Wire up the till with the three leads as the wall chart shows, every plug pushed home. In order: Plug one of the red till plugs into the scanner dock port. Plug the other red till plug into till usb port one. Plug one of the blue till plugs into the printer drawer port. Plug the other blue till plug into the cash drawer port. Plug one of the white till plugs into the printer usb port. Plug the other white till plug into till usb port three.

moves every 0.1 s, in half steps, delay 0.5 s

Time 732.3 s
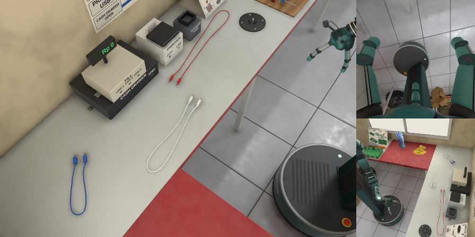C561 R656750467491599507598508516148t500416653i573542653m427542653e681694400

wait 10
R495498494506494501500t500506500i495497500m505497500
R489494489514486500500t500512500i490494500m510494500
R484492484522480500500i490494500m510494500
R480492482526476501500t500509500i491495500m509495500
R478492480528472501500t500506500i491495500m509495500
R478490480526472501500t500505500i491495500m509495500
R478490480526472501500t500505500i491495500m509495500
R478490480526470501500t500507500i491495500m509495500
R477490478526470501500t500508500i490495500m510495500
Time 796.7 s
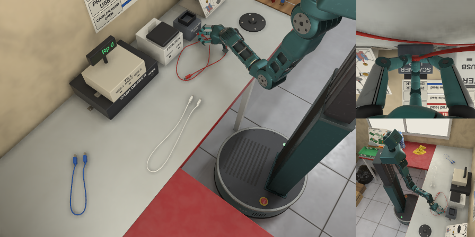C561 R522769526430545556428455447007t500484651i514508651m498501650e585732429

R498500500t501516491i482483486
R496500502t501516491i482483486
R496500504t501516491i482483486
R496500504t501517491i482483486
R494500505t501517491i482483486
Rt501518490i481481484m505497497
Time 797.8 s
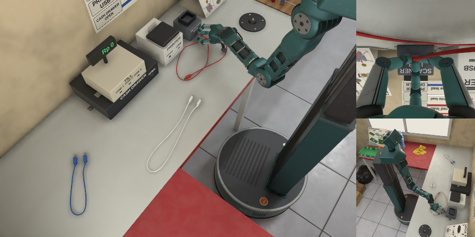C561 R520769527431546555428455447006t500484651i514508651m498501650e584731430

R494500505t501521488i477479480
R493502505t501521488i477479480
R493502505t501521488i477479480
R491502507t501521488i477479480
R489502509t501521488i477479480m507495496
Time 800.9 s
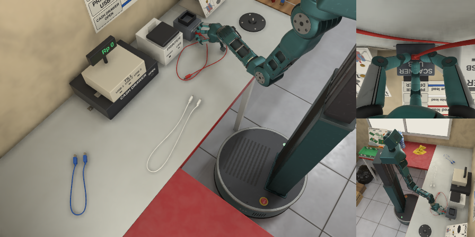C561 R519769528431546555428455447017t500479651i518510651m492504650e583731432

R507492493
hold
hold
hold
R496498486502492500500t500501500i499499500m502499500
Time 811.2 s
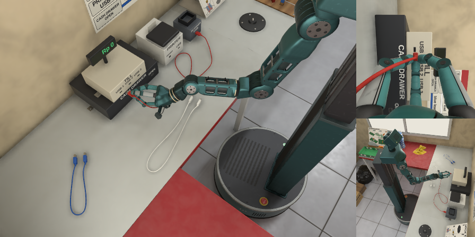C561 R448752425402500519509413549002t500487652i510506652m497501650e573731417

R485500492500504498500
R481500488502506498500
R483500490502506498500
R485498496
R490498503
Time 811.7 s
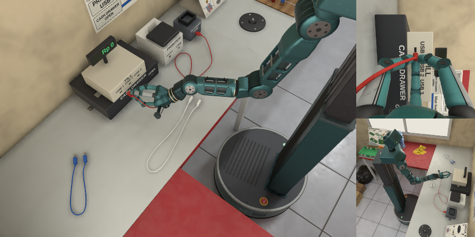C561 R448752425402500519509413549002t500487652i510506652m497501650e572731417

R494498505
hold
hold
hold
R498500502
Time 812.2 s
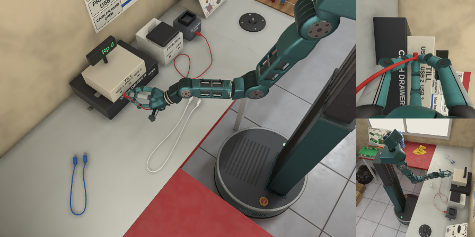C561 R444752423403501523510413548002t500487652i510506652m497501650e568729416

R494502505
R493500505
R494500505
R494500505
R493500505
Rt500512494i485491491m512493492
Rt500514492i483490489m514492490
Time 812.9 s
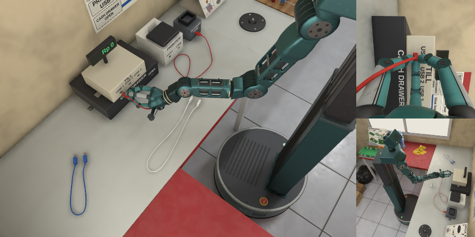C561 R443752424403501523510413548002t500487652i510506652m497501650e566729417

Rt500516491i481489487m515491488
Ri480488487m516491488
Rt500516491
R494498503
R491500505
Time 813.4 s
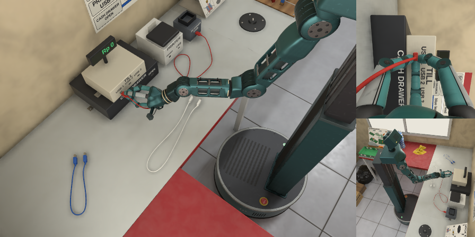C561 R442752425403501522510413548001t500487652i510506652m498501650e565728417

R489500507
R487498508
R483498508
R481498508
R481498508
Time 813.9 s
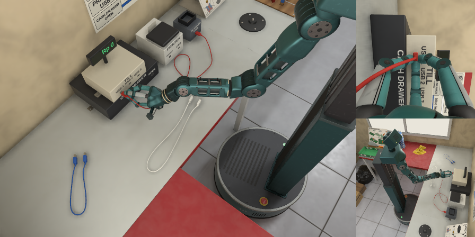C561 R442752425403502522510413548001t500488652i510506651m498501650e565728417

R479498508
R479498508
hold
R481498506500500500500
hold
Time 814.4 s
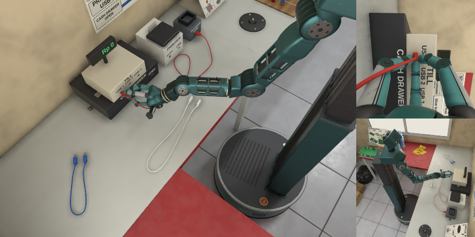C561 R441752426403502522509413548000t500488652i510506651m499500649e564728417

hold
R478498504t500518490i478487484m516491487
R477498507t500519489i476486483m518490486
hold
R477498507t500520489i476486483
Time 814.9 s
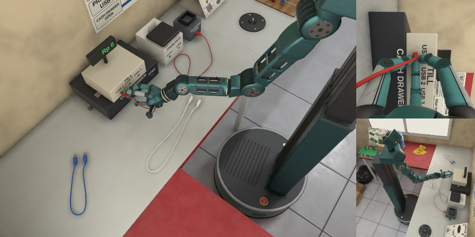C561 R441753427402502522509413548000t500488651i510506651m500500648e563728418

R481498506
Rm518490485
hold
hold
R490500503
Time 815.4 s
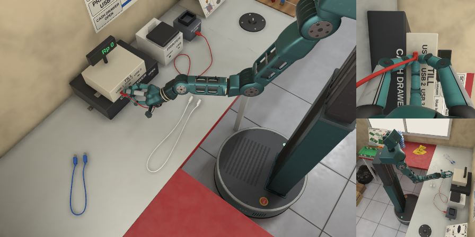C561 R440753427402502522509413548000t500488651i510506651m500500648e562727418

R498500500500500500500t500515492i481489488m514492490
Rt500505498i493496497m505497497
R498500502t500499500i501500500m499500500
Rt500499500m499501500
Rt500499499i501501499m498501500
Rt500498499i501501499m497502500
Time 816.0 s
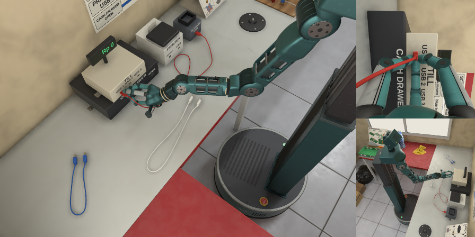C561 R440752427402502522509413548000t500488652i510506651m500500648e563728418

Rt500496499i503502499m496503500
Ri503502500
Rt500499500
Rt500500501i501500501m492505503
Rm491505503
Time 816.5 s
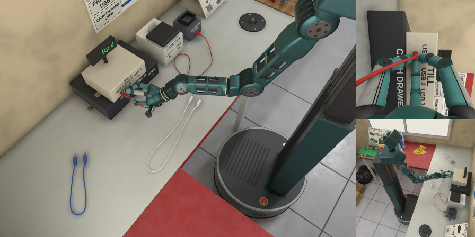C561 R440752427402502522509413548003t500486652i512507652m500500648e563728418

R506500499i500500501m491505504
R516500498t500499500m494504502
R528500499
R538500500
R548498501
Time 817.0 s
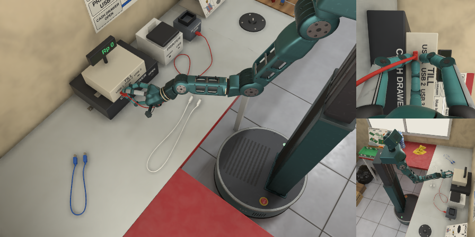C561 R440752428402502522509413548011t500483652i515509651m495503648e563728418

R554498500
R536500500
hold
R500500500i501500500
hold
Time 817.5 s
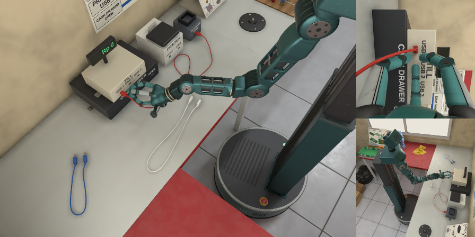C561 R445752427402502522509413548019t500482652i515509652m485509652e569730417

R502496498t500497500i503502500m496502500
R513478490
R526460485
R536448494496506500500
R533444506492514501500
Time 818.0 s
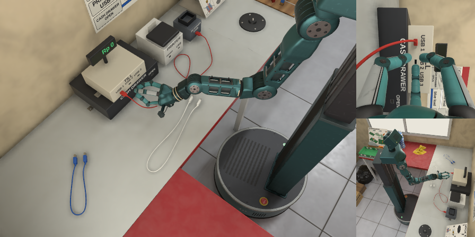C561 R453752427402502522509413548019t500482652i516509652m485509652e576732417

R523460509490516501500
R511482509492514501500
R503496506
R498498502498504502500
hold
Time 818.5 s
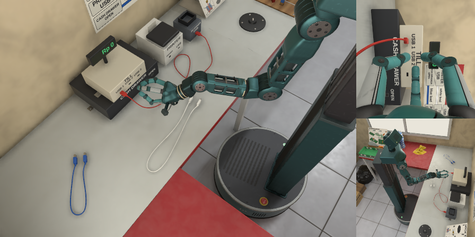C561 R457745425403502523510413549026t500479652i518511652m481511652e581732416

hold
hold
B500500505
B500500513
B500500524
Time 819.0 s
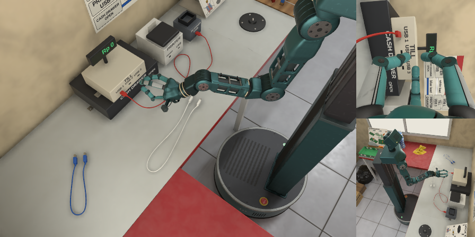C561 R460740427406503533516416553026t500479652i518511652m481511652e583733416

R500500498 B500500533
B500500542
R500500498 B500500550
R500500498 B500500558
R500500498500498500500 B500500565
B500500570
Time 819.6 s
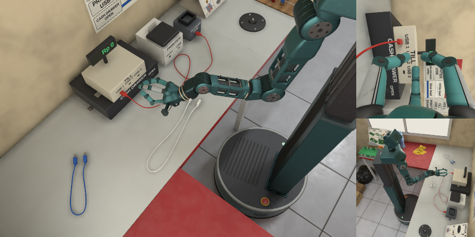C561 R460740420404503528513417553026t500479652i518511652m481511652e583733415

B500500575
R502500498 B500500579
B500500582
B499500584
B499500583
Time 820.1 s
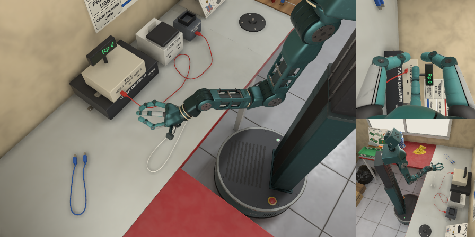C561 R459740393401503510503417555026t500479652i518511652m481511652e582733409

B500500583
B500500581
B500500578
B500500574
B500500568
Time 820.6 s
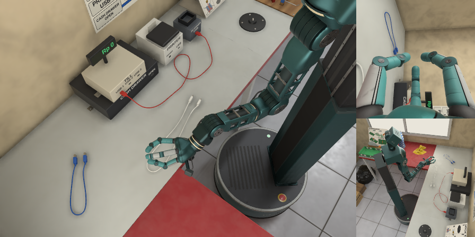C561 R472740345402503478486417553026t500479652i518511652m481511652e582733400

B499500561
B499500554
R498500502 B500500547
B500500538
B500500529
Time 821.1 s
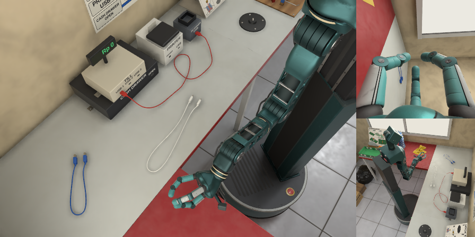C561 R495740308413503451471416547026t500479652i518511652m481511652e585733392

B500500519
R498498502 B500500509
R498498502500502500500 B505500502
B516500499
B530500499
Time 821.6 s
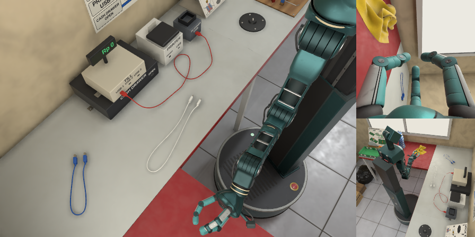C561 R514740289423503437463417541026t500479652i518511652m481511652e588733388

B543500498
B553500498
B559500498
B562500499
B562500499
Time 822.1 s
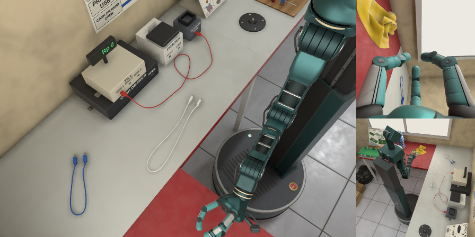C561 R514739285424502435463416541026t500479652i518511652m481511652e587733385

B557500500
B548500500
B537500500
B523500500
B509500499
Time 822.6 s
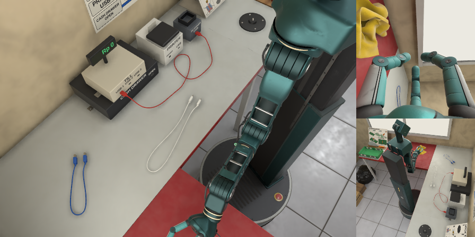C561 R491740271424503435463417540026t500479652i518511652m481511652e563733370

B501500491
B499500478
R500500502 B500500462
R494502501 B500500448
B500500437
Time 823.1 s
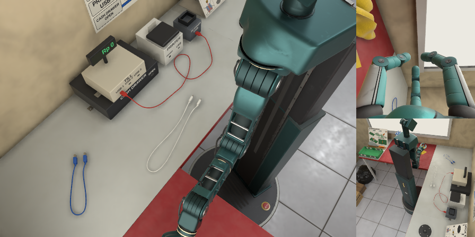C561 R470740258424503436462417540026t500479652i518511652m481511652e544733358

R498500502 B500500429
B500500426
B500500428
B500500433
B500500441
